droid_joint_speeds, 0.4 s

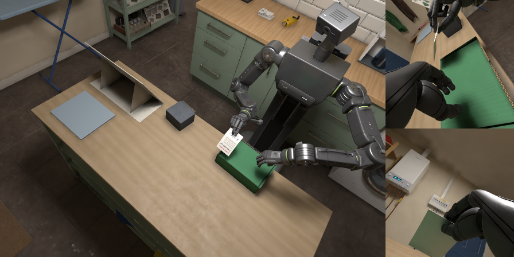R joints 1 20 -30 128 126 38 -109, 513 -101 1018, 89 16 -42, 44 -11 89, 0, tips 13 36 103, 19 44 105, 5 44 104, -9 36 47, -18 35 43. L joints 81 43 -83 98 97 -57 -24, 521 83 980, 0 0 -100, -27 96 0, 26, tips 13 -20 105, 18 -59 106, 4 -59 105, -10 -59 102, -23 -61 92. Torso joints 730. Base. Camera 1200 66 1918, -51 -30 -81, -63 77 12

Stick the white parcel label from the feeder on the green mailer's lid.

[0.24, -0.30, -0.32, -0.35, -0.33, 0.16, 0.12, 1.00, 0.000, 0.000, 0.000, 0.000, 0.000, 0.000, 0.000, 0.000, 0.000, 0.000, 0.000, 0.000, 0.000, 0.000, 0.000, 0.00, 0.00, 0.00, 0.00, 0.00, 0.00, 0.00, 0.68, 0.000, 0.000, 0.000, 0.000, 0.000, 0.000, 0.000, 0.000, 0.000, 0.000, 0.000, 0.000, 0.000, 0.000, 0.000, 0.002, 0.000, 0.000, 0.000]
